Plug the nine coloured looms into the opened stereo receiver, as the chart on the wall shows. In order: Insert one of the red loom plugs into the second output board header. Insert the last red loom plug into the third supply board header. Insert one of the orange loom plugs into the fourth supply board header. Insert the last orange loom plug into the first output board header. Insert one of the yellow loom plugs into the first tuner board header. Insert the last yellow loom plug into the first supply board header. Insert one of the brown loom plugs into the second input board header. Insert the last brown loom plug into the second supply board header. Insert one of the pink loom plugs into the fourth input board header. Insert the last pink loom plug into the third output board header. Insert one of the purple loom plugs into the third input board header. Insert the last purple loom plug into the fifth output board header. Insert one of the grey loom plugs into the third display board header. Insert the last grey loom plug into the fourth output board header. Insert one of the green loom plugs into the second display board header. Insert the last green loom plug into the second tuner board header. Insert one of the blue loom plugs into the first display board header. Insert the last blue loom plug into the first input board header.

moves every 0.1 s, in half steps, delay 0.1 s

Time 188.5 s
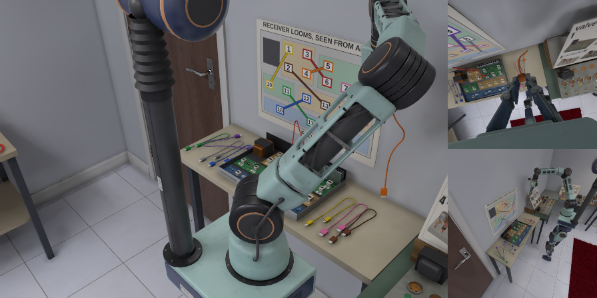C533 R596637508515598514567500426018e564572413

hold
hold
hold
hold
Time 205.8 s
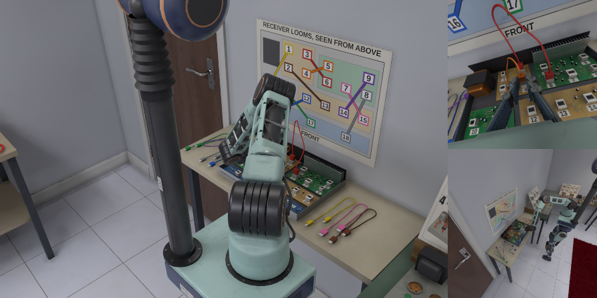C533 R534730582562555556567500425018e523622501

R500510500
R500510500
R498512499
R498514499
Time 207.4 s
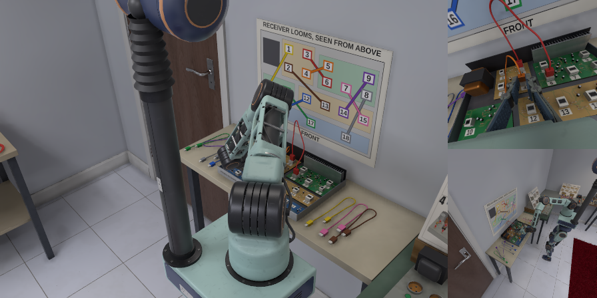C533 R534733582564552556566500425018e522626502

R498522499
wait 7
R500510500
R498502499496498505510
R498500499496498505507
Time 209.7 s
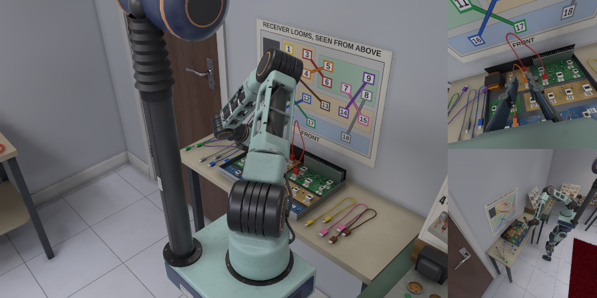C533 R526709576556565550567500426025e526601492

R473500490474500528500
R473498490474500528500
R470498490476500530500
R471498492476500530500
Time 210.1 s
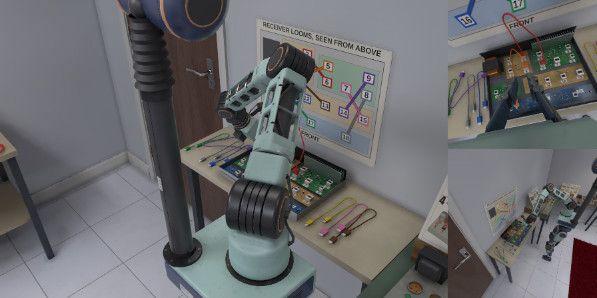C533 R520708574541584536567500426025e532599489

R473498490474500528500e536530501
R473500490474500528500
R473500490474500528500
R471498489474500528500
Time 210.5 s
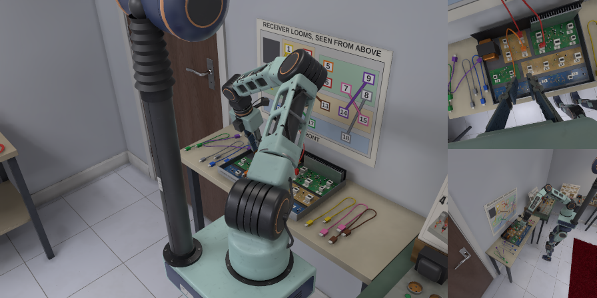C533 R513708572521596519567500426025e539604489

R471498489474500528500
R473500490476500530500
R473500490477500528500
R476498492478500524500
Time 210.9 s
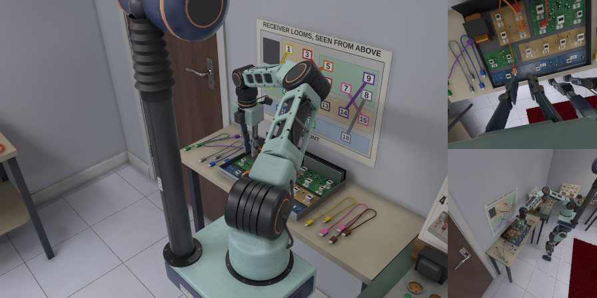C533 R508707570503600503567500426025e542613492

R479498495483500517500
R486500495489500512500
R495500496
R498500499499500502500
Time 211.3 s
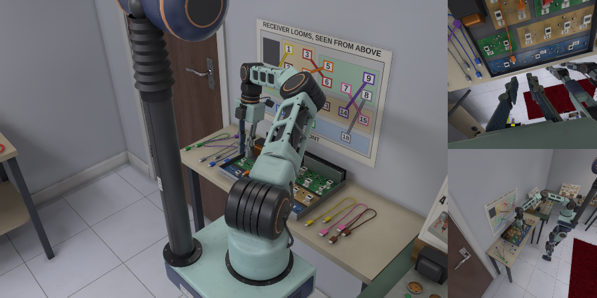C533 R503707568486598487567500426025e541621495

hold
hold
hold
hold
B500503500
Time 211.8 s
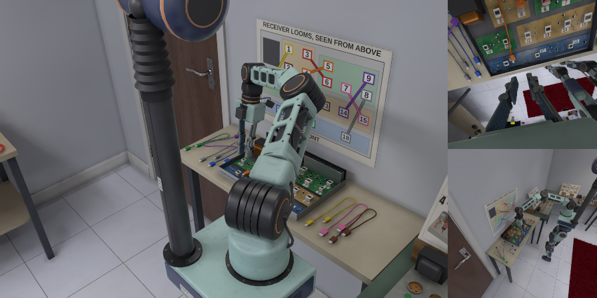C533 R503707568486598487567500426025e541621495

B501508500
B502513500
B502516500
B502520500
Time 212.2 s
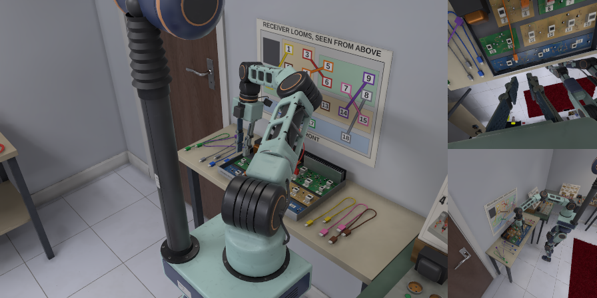C533 R500707571486598487567500426025e539621497

B502524500
B503527500
B503529500
B503531500
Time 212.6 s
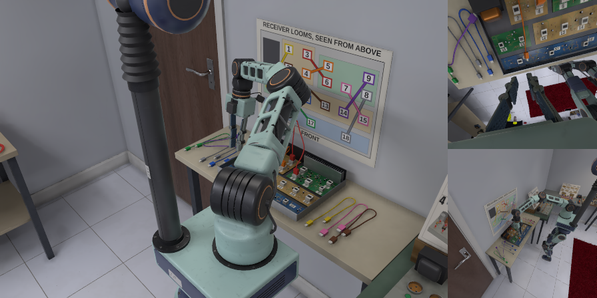C533 R494707580486598487567500426025e533621506

B503534500
B504536500
B504537500
B504539500
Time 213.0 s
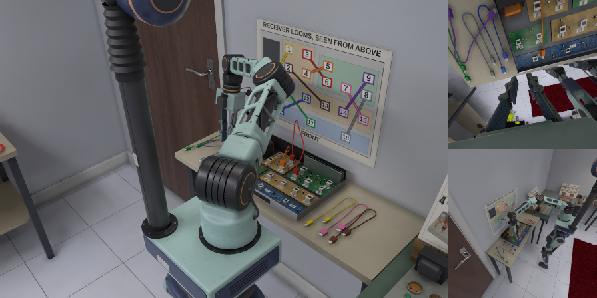C533 R486707592486598487567500426025e525621517

B504539500
B504538500
B504537500
B504536500
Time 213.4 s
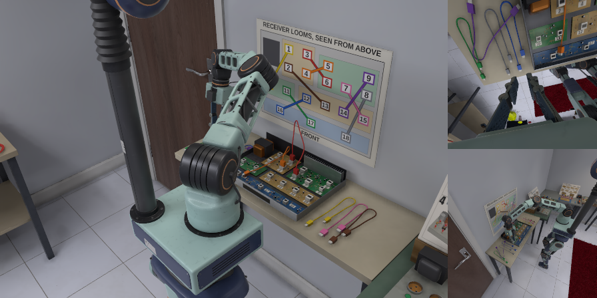C533 R476707606486598487567500426025e515621531

B504534499
B503533499
B503530500
B503527500
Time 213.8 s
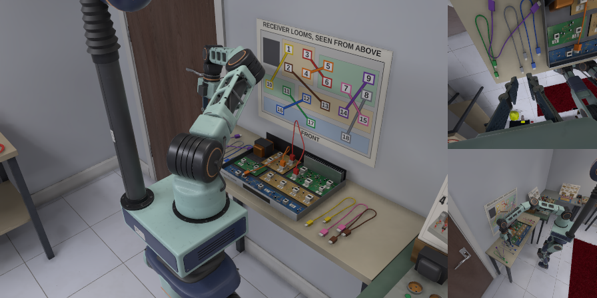C533 R468707618486598487567500426025e506621544

B503524500
B502521500
B501517500
B501514500
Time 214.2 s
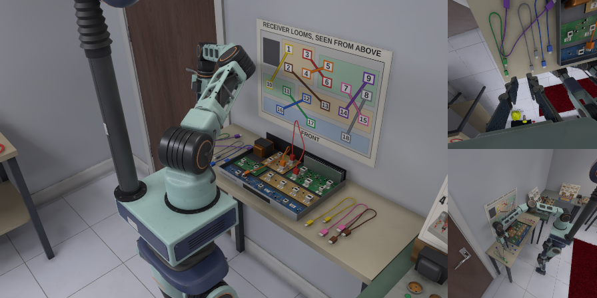C533 R462707627486598487567500426025e500621553

B501509500
B501505500
hold
hold
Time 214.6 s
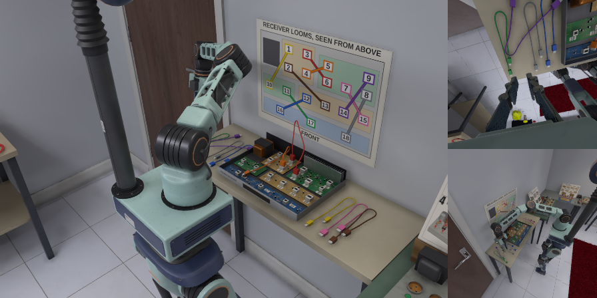C533 R460707629486598487567500426025e498621556

hold
R517498480498500506500
R538496458498500513500
R557492442499500519500
R564492433498502520500
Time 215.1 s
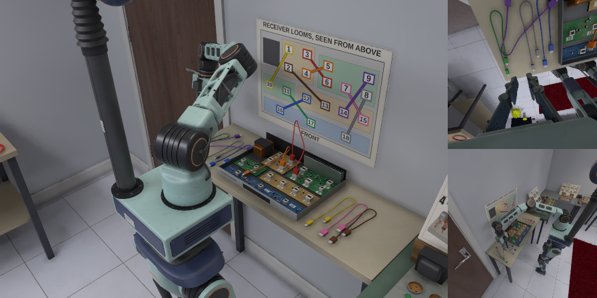C533 R464707625482597486567502426025e504619553

R563494430496502522500
R566496429496500522500e586508429
R566502429495500524500
R564508428495500524500
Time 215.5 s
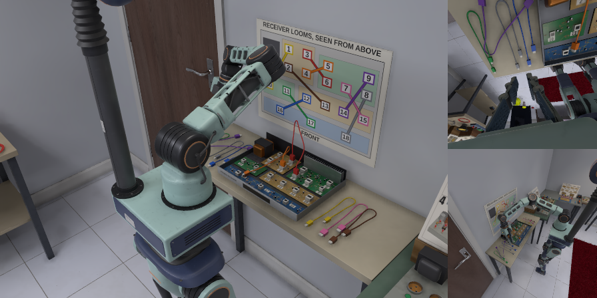C533 R478705610467593485565512425025e524618538

R564514428496500522500
R562518431495500521500
R562526431495500521500
R561530433495500521500e543546440
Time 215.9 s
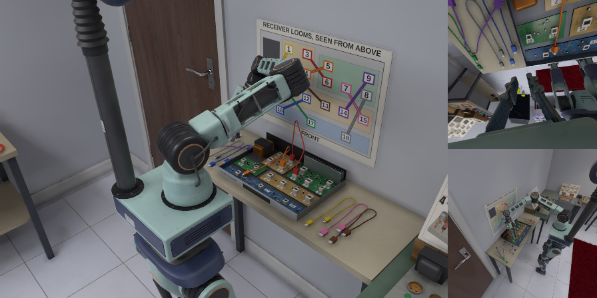C533 R490707597453587484563519425025e538623523

R557528438496500519500e536546447
R553526444497500518500e528540451
R538520458498500513500e518530469
R526512472497500508500e510518480
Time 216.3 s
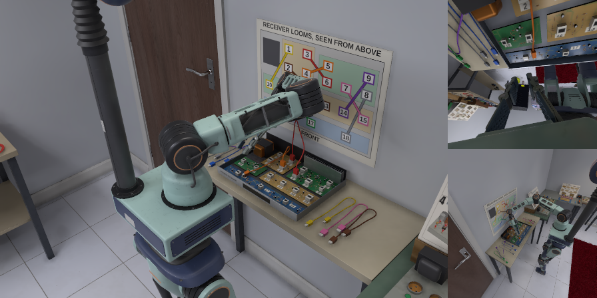C533 R504714582439577481558528424025e546632511

R512506487
hold
hold
hold
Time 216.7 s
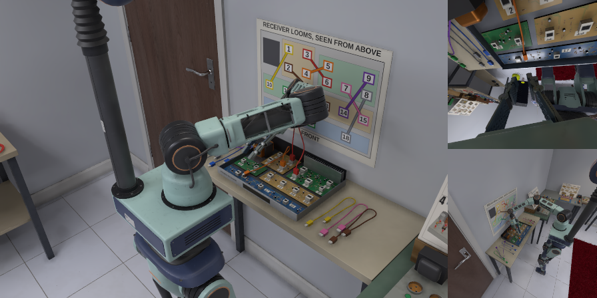C533 R508716578436575481557529423025e547634508

hold
R500522500
R499546502
R497558500497500500500
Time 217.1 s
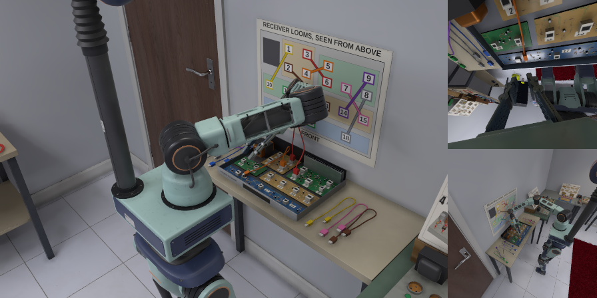C533 R508717578437575480558529423025e547635508

R497560500
R499550502
R500534500
R500516500
